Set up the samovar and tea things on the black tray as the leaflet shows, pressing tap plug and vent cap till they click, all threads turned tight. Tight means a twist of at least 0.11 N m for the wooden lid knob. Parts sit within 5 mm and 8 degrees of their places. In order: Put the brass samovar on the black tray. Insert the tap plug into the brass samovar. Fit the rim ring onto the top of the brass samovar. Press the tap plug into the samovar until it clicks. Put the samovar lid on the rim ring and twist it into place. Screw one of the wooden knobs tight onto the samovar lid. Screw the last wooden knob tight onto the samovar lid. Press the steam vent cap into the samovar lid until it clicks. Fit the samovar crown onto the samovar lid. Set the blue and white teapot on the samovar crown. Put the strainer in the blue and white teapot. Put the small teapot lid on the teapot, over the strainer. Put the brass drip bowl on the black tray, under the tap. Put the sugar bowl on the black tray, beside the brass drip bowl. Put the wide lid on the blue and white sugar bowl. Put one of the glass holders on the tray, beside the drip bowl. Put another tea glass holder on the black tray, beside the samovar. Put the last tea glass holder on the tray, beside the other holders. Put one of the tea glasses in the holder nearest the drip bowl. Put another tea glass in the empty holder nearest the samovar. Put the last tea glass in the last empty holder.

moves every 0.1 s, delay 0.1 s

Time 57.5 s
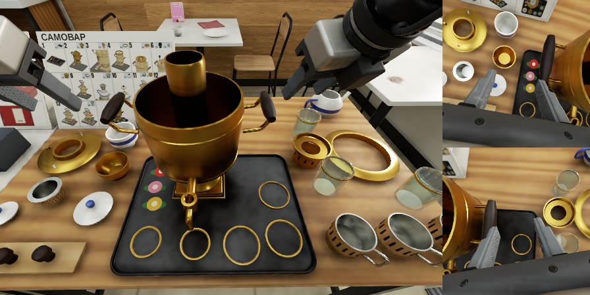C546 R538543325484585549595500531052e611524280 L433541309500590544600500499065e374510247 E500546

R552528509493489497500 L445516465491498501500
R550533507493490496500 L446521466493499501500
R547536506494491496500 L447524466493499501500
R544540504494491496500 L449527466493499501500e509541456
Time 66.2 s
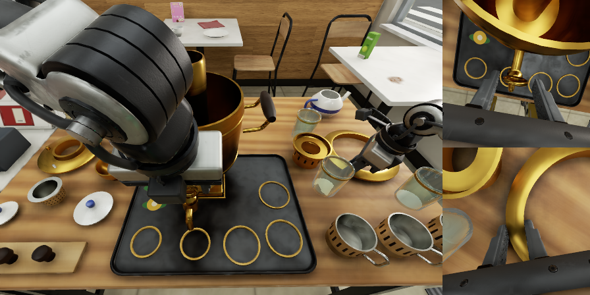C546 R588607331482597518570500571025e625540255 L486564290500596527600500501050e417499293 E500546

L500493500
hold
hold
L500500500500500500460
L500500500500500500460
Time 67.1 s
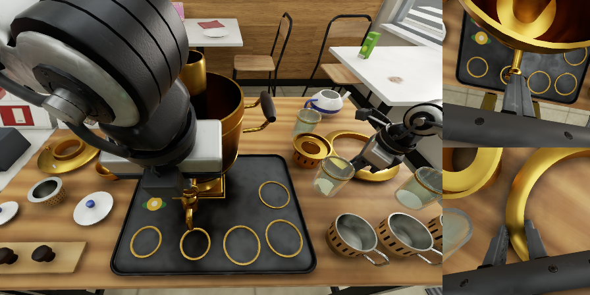C546 R588607331482597518570500571025e625540255 L486561289500596527600499501000e417498292 E500546

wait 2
L500503500
L500506500
L500508500
L500509500
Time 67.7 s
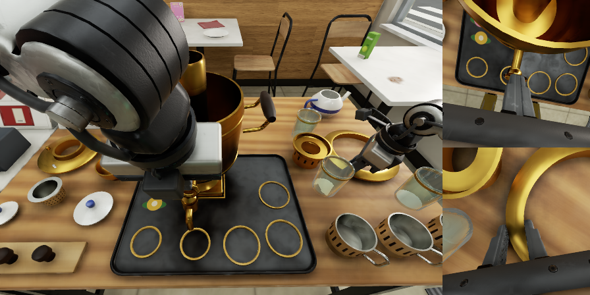C546 R588607331482597518570500571025e625540255 L486562289500596527600499501000e417498292 E500546

L500510500
L500511500
L500512501
hold
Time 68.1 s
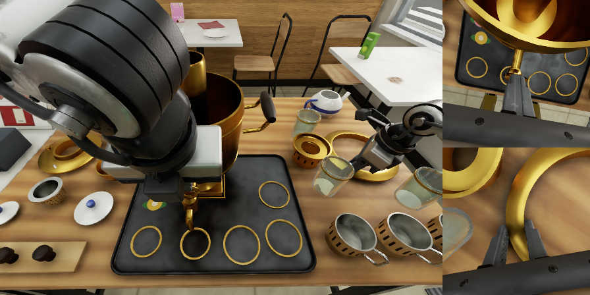C546 R588607331482597518570500572025e625541256 L486563289500596528600499501000e417498293 E500546

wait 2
R501498501 L500510502
R501487501500503500500 L499503501498499500500
R500473502500505500500 L497493501497498500500
R499462502501506500500 L488477503496495500500
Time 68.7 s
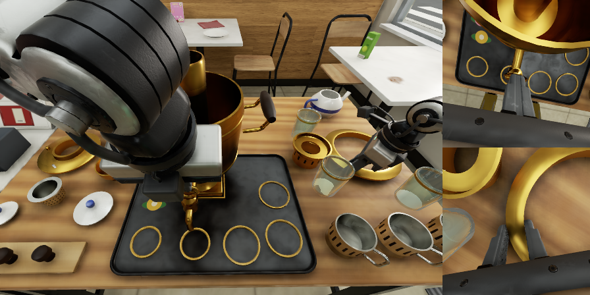C546 R588604331482597518572501569025e625540255 L486562289500596526600500502000e417498292 E500546

R499456502501506500500 L478462506496492500500
R497452502501504500500 L465462514496489499500
R494449502 L455469522496487499500
R487444501500497499500 L447479527496485500500
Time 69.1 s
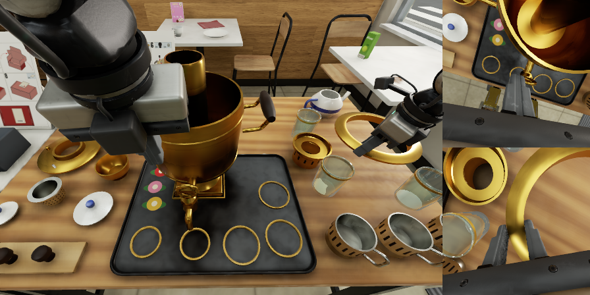C546 R587585331483596520577500564025e626536254 L474548293498598521599499515000e406496285 E500546

R481441499500493499500 L444487528497485500500e462514471
R473442495500491500500 L441496529498484500500e465518471
R466444491500489500500 L440503529498483500500e470520473
R461448489500487500500 L441511528498482500500e476521477
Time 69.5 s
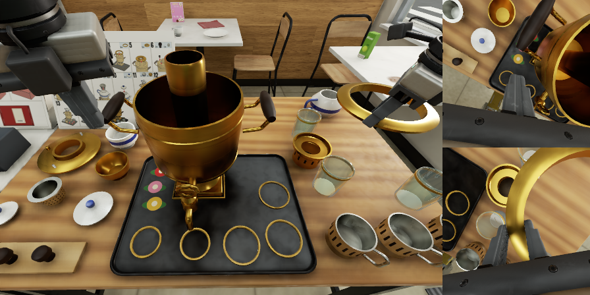C546 R578560330481596518570501571025e624532260 L451544305495599515593499537000e389503273 E500546

R457452488501487500500 L443517528498482500500e480521480
R453456486501487500500 L445523529498483500500e485519484
R450459484500486500500e479475528 L447527530497484499540
R448462484500485500500e478467524 L450531532497486499540
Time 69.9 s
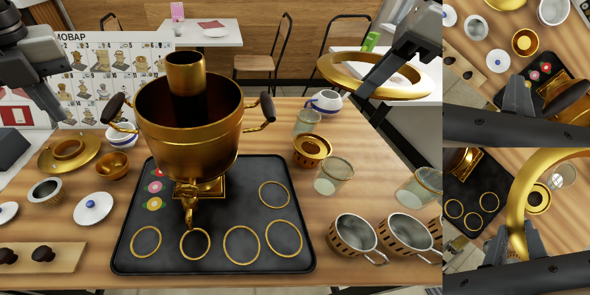C546 R559540324478596514555500583025e617526272 L427551317493599509580500559000e380512264 E500546

R447465484501486500500e475462521 L453534533497488499540
R445469484501486500500e471467522 L457536534498490498540
R443473483500486500500e465472524 L459539534498491498540
R441477483500486500500e462470521 L461543533498492498525
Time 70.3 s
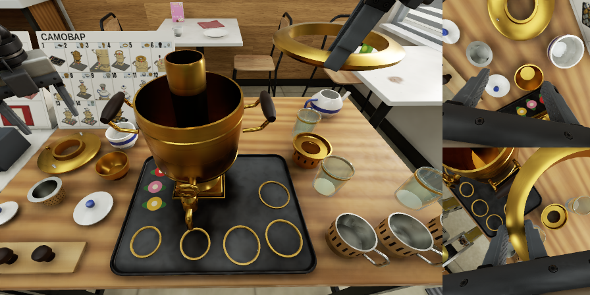C546 R536526317476597509536500593025e606512282 L407565331496600503569501572089e379517264 E500546

R440480483501486500500e460470517 L462546532498494498500
R440486483501486501500e457477517 L464547530499495498500
R440492483500487501500e455485517 L467548527499496499500
R440499484500488501500e454488515 L474541521500497500500
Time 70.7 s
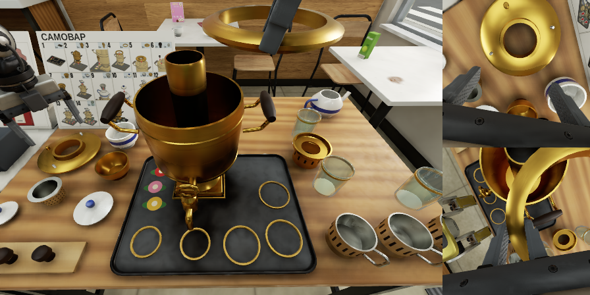C546 R510519310474597504516500599025e589500291 L392584343500600499562501578103e382523271 E500546

R442504483501488500500 L482531515500498500500
R453507485501491500500 L491517508
R467508489501494501500 L497507504
R483505495501497501500 L500501501501500501500
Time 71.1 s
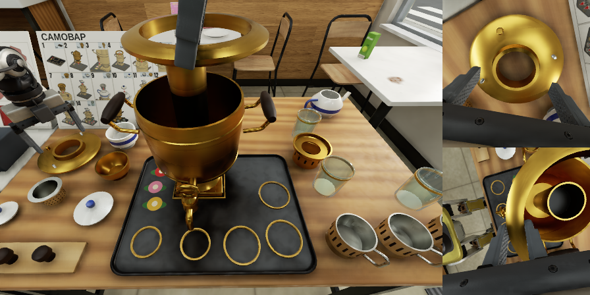C546 R488521303475597500501501600025e570496296 L385595348501600498560501580103e387528278 E500546

hold
hold
hold
hold
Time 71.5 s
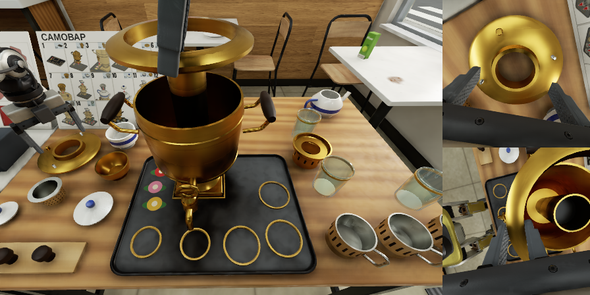C546 R485522302474597500499500600025e566497297 L385596348500600499560501580103e387528278 E500546

R500512500 L499508500
R499525501 L498515500501500500500
R499532501 L498518500
R500532501 L499516499
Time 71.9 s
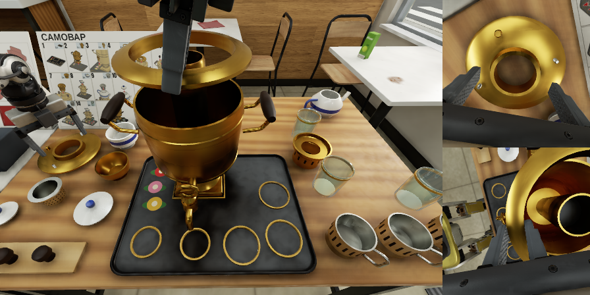C546 R485529303474597500499500600025e567499298 L384600348500600499560501580103e387530278 E500546

R500528500 L500513500
R500522500 L500509500500500500469
R500516500 L500505500
R500512500
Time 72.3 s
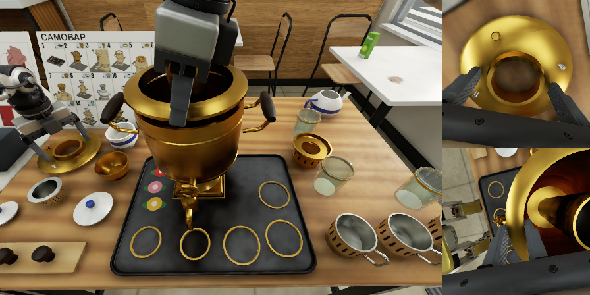C546 R485540302474597500499500600025e569505300 L384604348500600500560500580086e388532278 E500546

R500509500
R500507501
hold
hold
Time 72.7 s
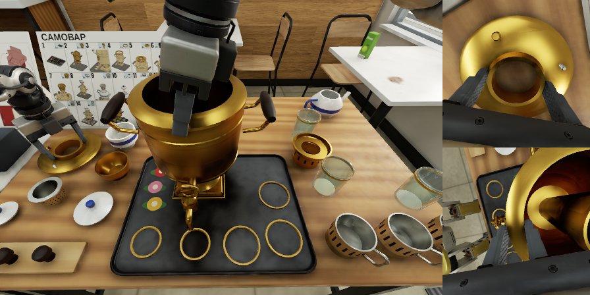C546 R485544303474597500499500600025e569508300 L384604348500600500560500580082e388532278 E500546

hold
R500500500500500500517
hold
hold
hold
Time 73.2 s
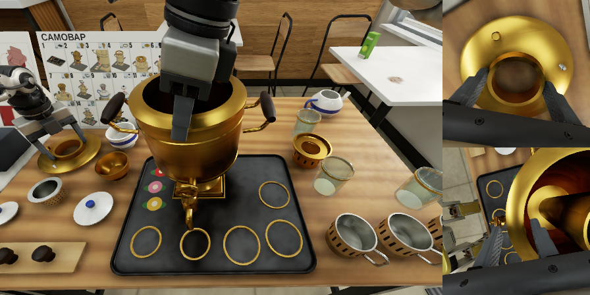C546 R485544303474597499499500600042e569508301 L384604348500600500560500580082e388532278 E500546

R502494500500498500500 L500495500500503500500
R506484500500496501500 L501486500500508500500
R516478501500494501500 L501474500501516500500
R529477502500493502500 L504466499501526500500
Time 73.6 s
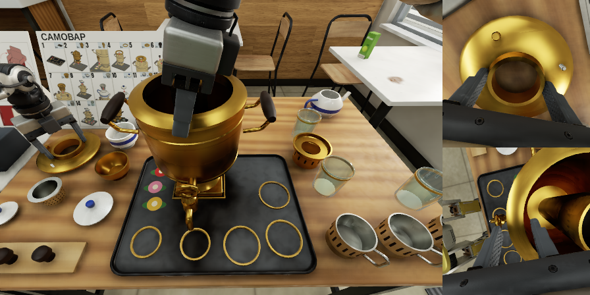C546 R486541303474596499496500600042e570507300 L384602348500600499564501576082e387531278 E500546

R541482504500492503500 L507462499500531500500
R551491505500492503500 L510461499500533500500
R556501506499493503500 L512463498500533500500
R558507506499493502500 L514464497500533500500
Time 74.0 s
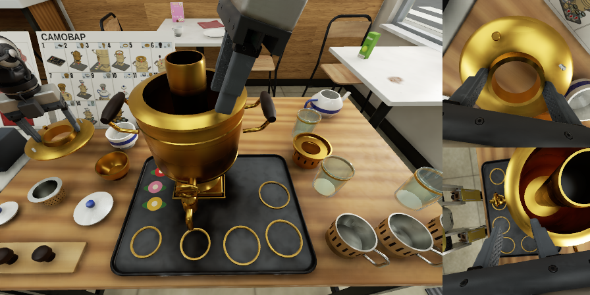C546 R502534304470595496485500599042e585509296 L387587348500600500590500543082e385526276 E500546

R559512505499493502540e547519473 L517464497500533500500
R558514505499494503540 L519464497500532500500
R558517505499494503540 L521465496500532500500
R557519505499494502527 L523466496499533500500e504485501
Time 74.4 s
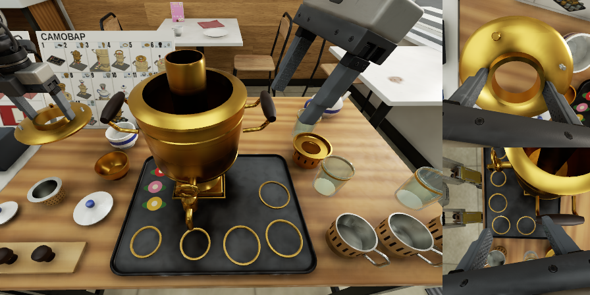C546 R527538307466594492476500597083e605518285 L394572346500600501600500496082e385521274 E500546

R556521505499495502500 L524467496499533500500e505485502
R556522505499495502500 L525467496500533500500e505486502
R556523504500495502500 L525468495500533499500
R555525504500495502500 L525469495500533500500
